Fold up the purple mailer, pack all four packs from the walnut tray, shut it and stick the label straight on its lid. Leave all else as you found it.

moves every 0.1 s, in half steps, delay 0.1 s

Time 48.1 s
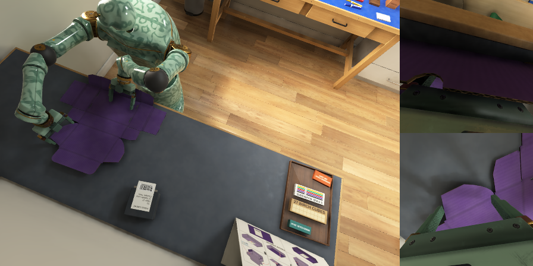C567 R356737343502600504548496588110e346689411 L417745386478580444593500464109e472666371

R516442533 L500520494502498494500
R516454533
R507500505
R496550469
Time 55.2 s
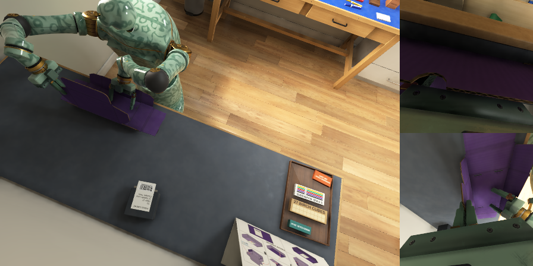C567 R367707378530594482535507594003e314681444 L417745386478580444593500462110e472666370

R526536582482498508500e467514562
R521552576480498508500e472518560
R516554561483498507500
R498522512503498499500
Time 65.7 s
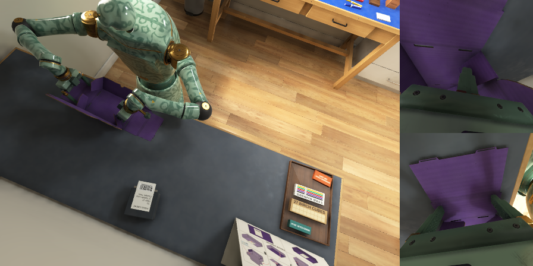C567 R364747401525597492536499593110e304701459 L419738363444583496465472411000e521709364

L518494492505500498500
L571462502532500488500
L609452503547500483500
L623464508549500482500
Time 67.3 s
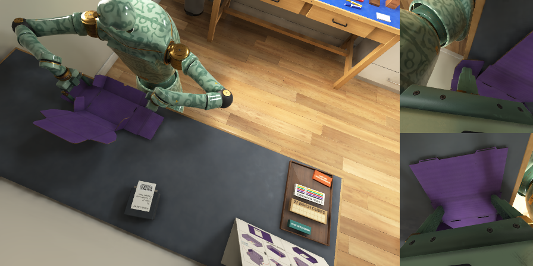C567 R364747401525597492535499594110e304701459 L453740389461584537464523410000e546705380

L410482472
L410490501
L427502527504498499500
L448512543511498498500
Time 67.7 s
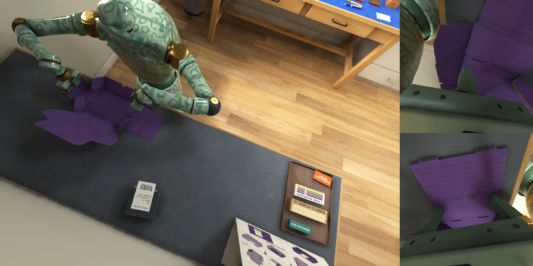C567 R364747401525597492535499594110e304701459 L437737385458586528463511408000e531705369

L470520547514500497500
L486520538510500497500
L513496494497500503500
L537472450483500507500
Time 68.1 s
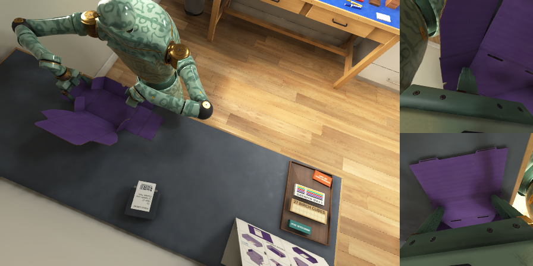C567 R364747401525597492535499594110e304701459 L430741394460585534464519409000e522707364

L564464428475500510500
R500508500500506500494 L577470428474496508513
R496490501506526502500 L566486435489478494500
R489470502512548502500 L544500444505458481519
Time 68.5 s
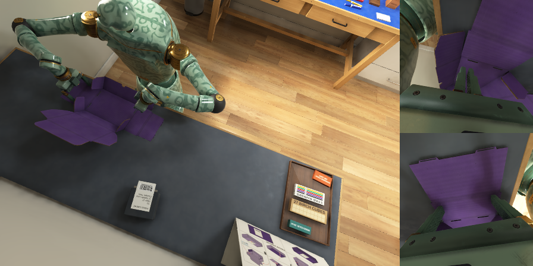C567 R364747401524597492538498593104e304700459 L443734379454587518466502406013e536704372

R481466506515560501500 L534508448514446473500
R478478509514562503500 L532508452517444472515
R475488510514562503500 L529508462516442474500
R475490510514560503500 L524508470511442474516
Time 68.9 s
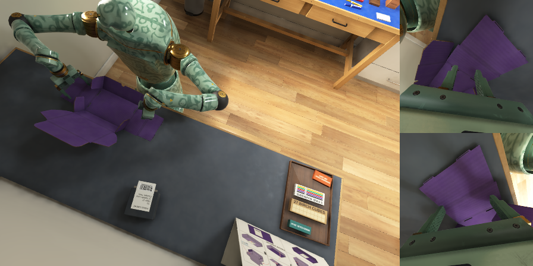C567 R360741402519598492572492568104e304695461 L450736369465593512504515401040e539701374

R475488510514560503500 L519508482508440477500
R478490509516560504500 L517508487506440479516
R483494505513562505500 L516508491505438481500
R489500502511562506500 L515506493505438481516
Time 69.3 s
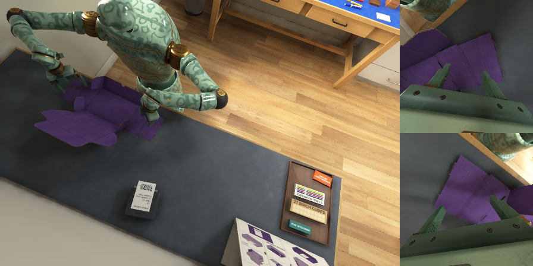C567 R356739404513599495595489530104e304691463 L454738365476597505548516414072e538697373

R491502501509562505500 L517506493505440481500
R492502499509560505500 L517506493505440481516
R492500499509560505500 L517506493505438481500e485470495
R493504502507558505500 L515508493505442481500e483470494
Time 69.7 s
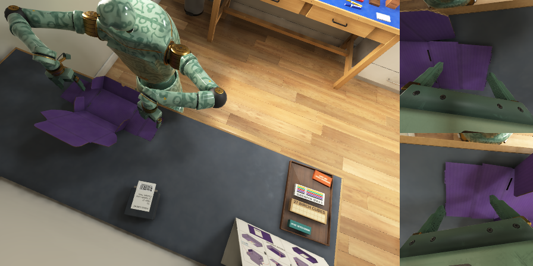C567 R354740404507600497599493485104e305687462 L457739363489599501582509444104e535692372

R496522501504538501500 L510524495504464489500
R500540500 L504542499501486496500
R502544501 L501546503
R500534500 L499534502
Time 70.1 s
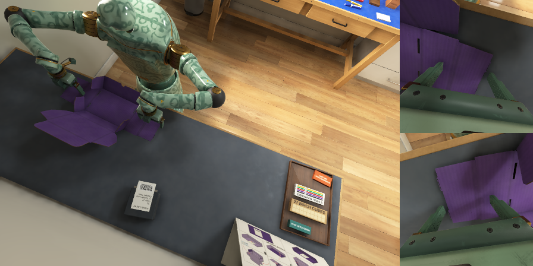C567 R353746404505600498593495463104e305687461 L459745362496600501593504463104e533690371

R499518502 L499516502
hold
hold
hold
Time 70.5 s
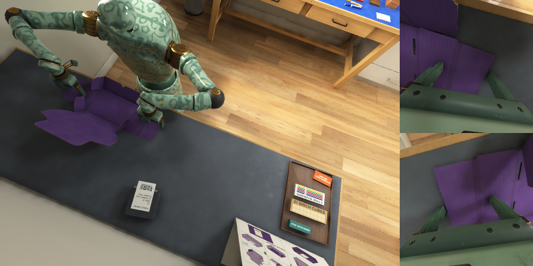C567 R353747404503600498593497464103e305688460 L459747362497600500593502463104e532691370

R499504502 L504482501504524508474
R499498502499500496500 L508458501505550515460
R499492502 L511454506507560522460
R501486503 L512472515508560524470
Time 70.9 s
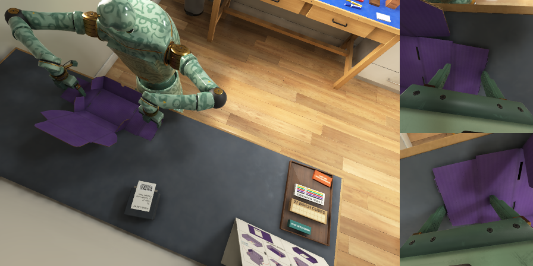C567 R353747404503600499593497463104e305688460 L460742362492600504582509443062e535692372

R506486500 L515486518508560524500
R511492500500502500500 L517490517508560524482
R513496500501504503500 L517490519508558524500
R515498501501506503500 L516490521508558524491
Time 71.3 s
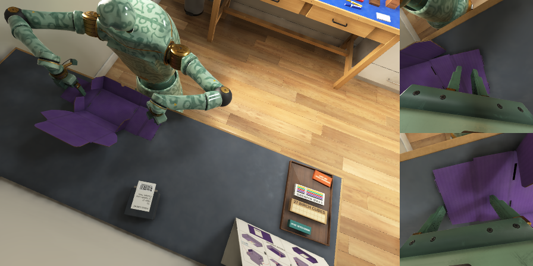C567 R354745404504600499593496462104e306687460 L463739366479596516548525416023e543696377

R515498501501506503500 L519496537508558526500
R515500501501504503500 L521504554507558528494
R515500501501504503500 L521508565504556529500
R515502501501504503500 L522510570504556531493
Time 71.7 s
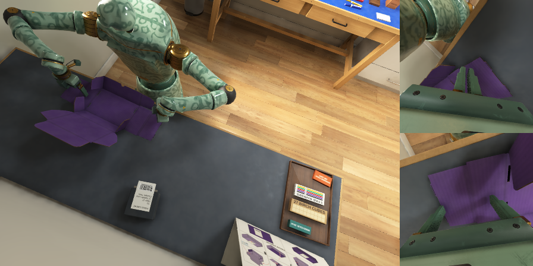C567 R357745404501600499591498459104e307685457 L467739374471590532504535406006e549700383

R509514499 L523510572506556532500
R504528499 L524510568506552530500
R502524501 L514504543504534518500
L505502517502514507500
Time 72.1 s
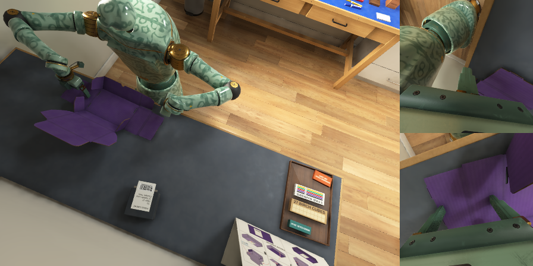C567 R358747404499600500591501458104e308685454 L472741388467582547463534414000e556703391

hold
hold
L465502515503498497500
L431502526506498496500
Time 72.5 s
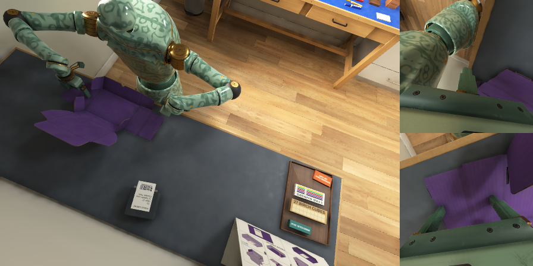C567 R358747404499600500591501458104e308685453 L472741389467581548460534415000e556703392

L419500513500500500500e447500436
L426496486490500505500
L432492454479498511500
L428490436470498517500
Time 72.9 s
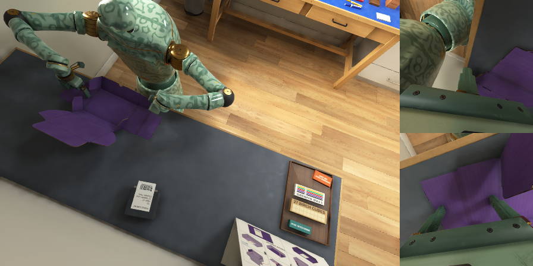C567 R359747404498600500591502458104e308685453 L458741390467583546460531414000e547703381

L420484444469500516500
L415476465474500512500
L413482494
L419494519497498501500
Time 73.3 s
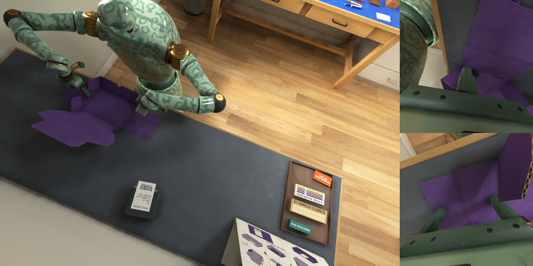C567 R359747404499600500591501458105e308685453 L441737380459586530457511410000e537703372

L438508535507500498500
L457516542512500496500
L474524542512500496500
L488520532508500496500
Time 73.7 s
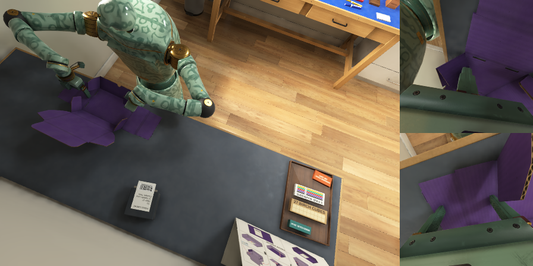C567 R359747404499600500591501458105e308685453 L430739388461585535458517411000e524703365

L511496493497500503500
L535470451485500507500
L562460429475498510500e579478541
L573464427473496509513e583480551
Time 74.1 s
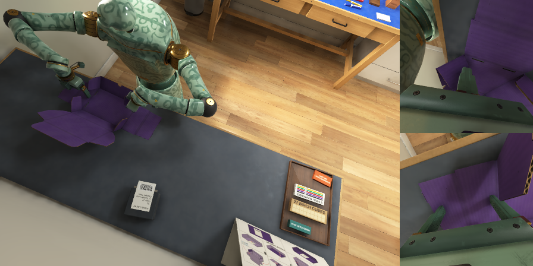C567 R359747404499600500591501458105e308685453 L434737384458586530458511410000e526703366

L561484431487478495500
L538504435505458481513
L524514439515446471500
L523514442515444469514
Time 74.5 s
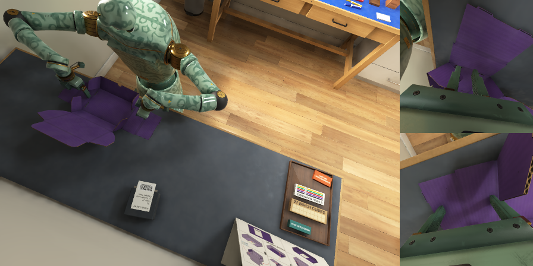C567 R359747404499600500591501458105e308685453 L445735370459590517477508403026e538700373

L523512453512442472500
L519510464509442476516
L517508476506440477500
L514508486506440479516
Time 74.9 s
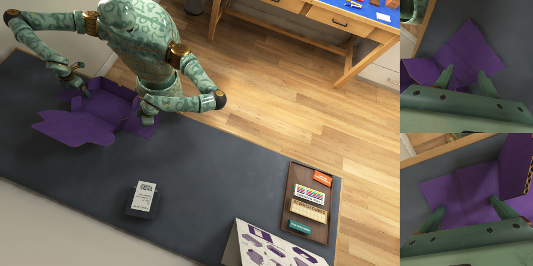C567 R359747404499600500591501458105e308685453 L450737361471595510521517404056e536696372

L514508490505440481500
R497512501 L514508490505438481516
R497500501 L515508488504438478500
R493486502 L514506490504438478516
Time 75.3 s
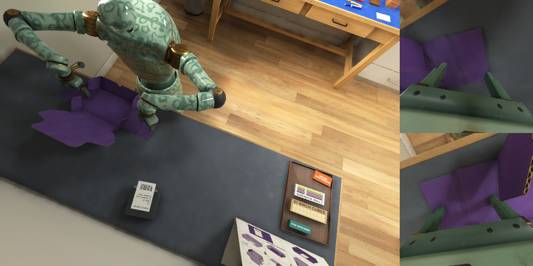C567 R359747404499600501591501458104e308685453 L454739358482598503562514423088e534692371

R471478509496500494500 L515504493503440480500
R454482515495500492500 L517508495504444482500
R464502512496500492500 L510526497502464488500
R486520503 L503542499
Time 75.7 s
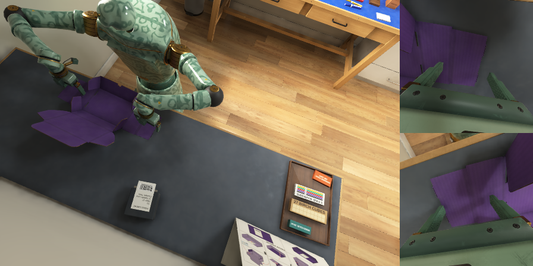C567 R352744406503600498591496458104e306686461 L456741357495600501589505455104e530686370

R500526500 L502546501500498500500
R502522501 L502534501
R502520501 L497518501
R502520501
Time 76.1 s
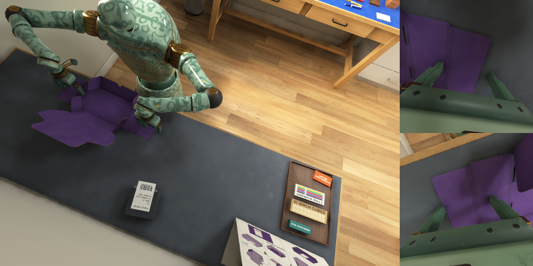C567 R351747406502600498591497458104e305688462 L457747356497600500590503457104e530689369

L498516499
hold
R500516500 L500514500
R494502498498500493500 L497506501503498503500
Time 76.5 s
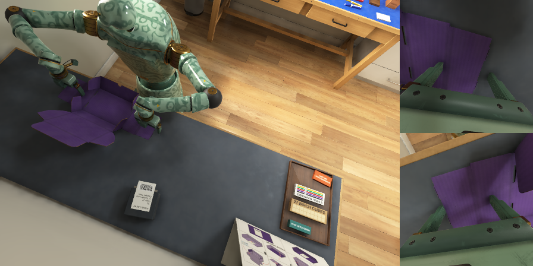C567 R351747406501600499591499458104e305687461 L457747356498600500590502457104e529689369

R489490496498498493500 L496500501
R486498497 L487502506
R494510500 L479506511
R508512496 L471506515
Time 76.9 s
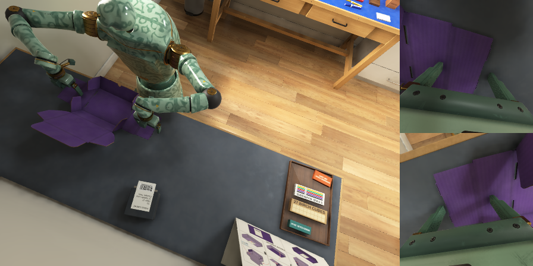C567 R349747405504600499591496459104e304688463 L456747357498600501591502458105e528689369

R520504492 L469504514
R520500492 L475500510
R513494494 L489494502
R508484490 L493486502501498504500
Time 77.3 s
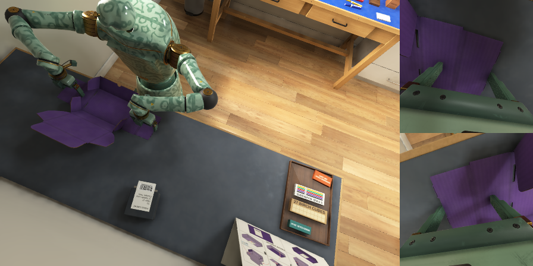C567 R351747405502600499591497459106e305688461 L451747359498600501591502458106e524688367

R505476485497498497500 L490476503
R506466477499494497500 L486466503501496503500
R509460469499494497500 L482460502501496503500
R516458468499494496500 L475458504502496505500
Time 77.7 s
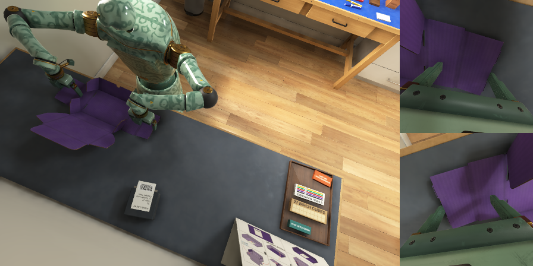C567 R351743402502600499592497460107e306686460 L451743358498600500592502460106e524685367

R519464471498494495500 L475464506502496505500
R506494483 L489494500
R486528497 L510528495
R477546504 L522546491
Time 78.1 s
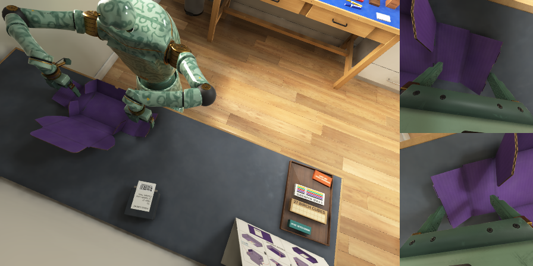C567 R351738397503600499593497464106e308682456 L449738358498600500593502463106e521681367

R480540508 L520532492
R484508509 L511468498
R489478507498500499496 L499408504499504502500
R489464507 L487408506497526503500
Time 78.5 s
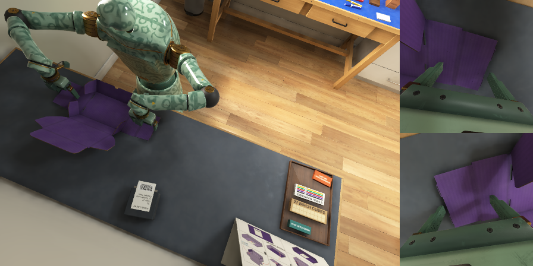C567 R347743398505600498593495464103e306687459 L452737356496600501593504463104e525684368

R487470508500500500485 L478446507497548503500
R481484510 L476472508496560505500
R476494515499500497485 L474474508494562504500
R472498520 L475472510494562504500
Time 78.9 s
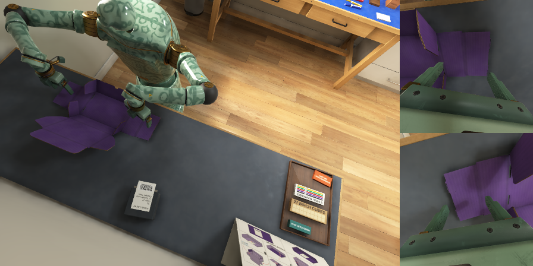C567 R344738400505600498593495464072e305686463 L447726358493600500575505434104e523679369

R470500519499500497485 L475472510494562504500
R472500518499500497500 L473474509494562504500
R472500518499500497484 L473478509494560504503
R472500518499500497500 L469490514496560499500
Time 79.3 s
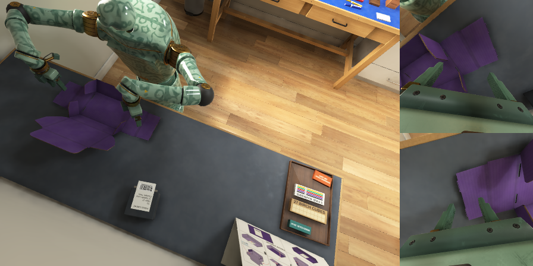C567 R338738404508600497593492464042e303688470 L442720360490600500538504408104e519679367

R472500518499500496483 L466500517496560494500
R477504515 L463506519495562492500
R485508512501500498478 L464506517495562492503
R496516505 L464506517495560492500
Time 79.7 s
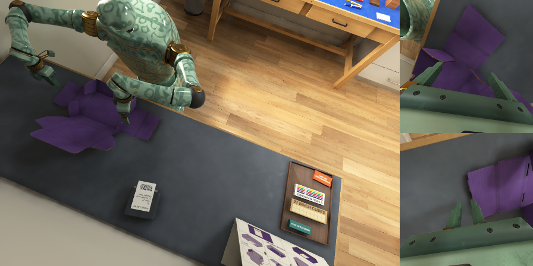C567 R332739407510599496593489464008e302691476 L435720363494600500494500400110e510680364

R504520499 L467506516495556492500
R507514498 L479504511498536495500
hold
hold
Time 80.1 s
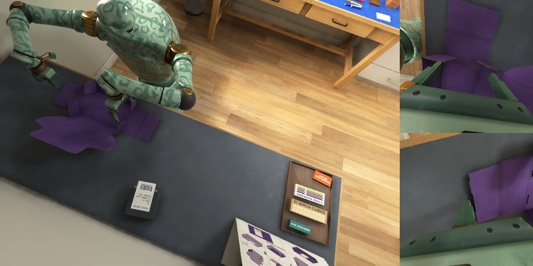C567 R333742407510599496593489464000e302692476 L429721366499600499463499407110e500681362

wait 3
R499498502
R501498503 L501500503
R501498503
hold
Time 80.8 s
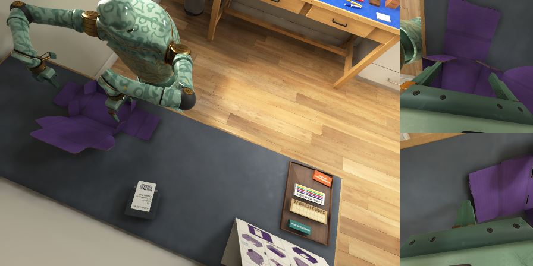C567 R333742408510599496593489464000e302692476 L429721366499600499463499407110e500682362

hold
R500518500498500499500 L505510498
R501534496 L506522494498500499500
R504534495 L507528492
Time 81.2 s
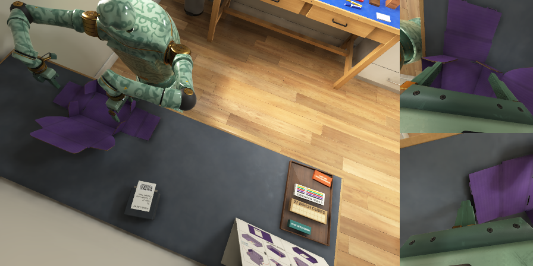C567 R333744408510599496593489464000e302693477 L430723365499600499463499407110e501682362

R507522498 L506526494
R504510499 L505516498
L502514501
hold
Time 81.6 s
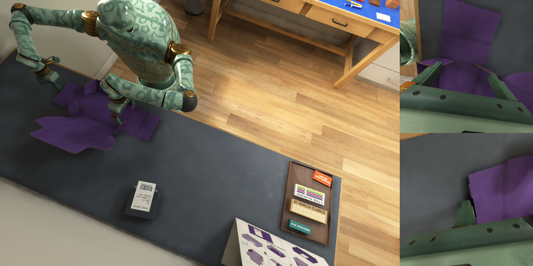C567 R334748407510599496593489464000e302694476 L431726364499600498463498407109e502685361

hold
R512502496 L499514502500500500497
R519500494e502488488 L499514504499500502493
R517498493498500495500
R508494496495500490500 L499514504500500500497
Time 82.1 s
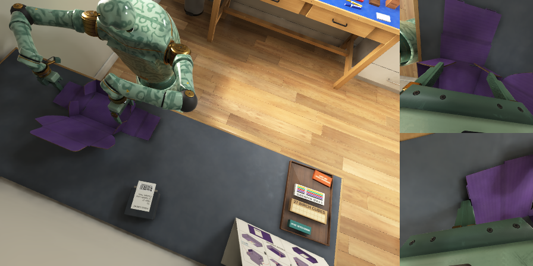C567 R335748407510599496593489464000e302693475 L431726364499600498463497407101e502685361

R505488498492500476500
R505484498488500464500 L499514504500500500500
R508482496483498458500 L499516504
R512480496483498460500 L498516506500500500495
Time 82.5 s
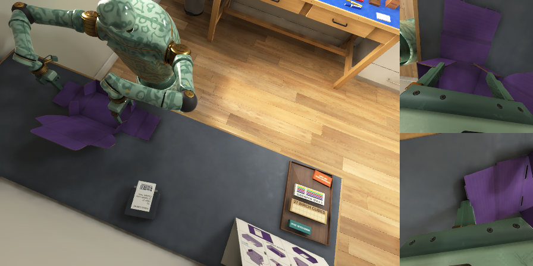C567 R336746406525596491590473465000e301695480 L430726364499600497463497407097e502685361

R522468491487500466500 L498518506
R534456487491500471500
R549458484489500471500 L501518504
R554468481489500471500 L499518504500500500494
